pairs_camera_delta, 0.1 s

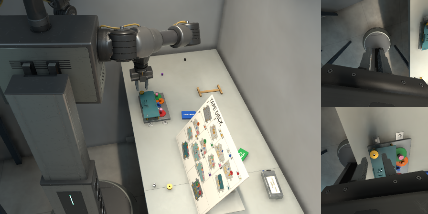R -98 -102 1694, -1 69 72, 97 -17 17, 37. L -409 -258 1521, -1 70 72, 95 23 -21, 19. Base. Camera 1231, 1 -70 -72

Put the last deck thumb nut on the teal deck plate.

R: position x=+0 y=+3 z=+4 rotation rx=+0.1 ry=-6.7 rz=-6.9 | L: position x=+1 y=+0 z=+0 | base forward=+0 left=+0 turn_left=+0.0
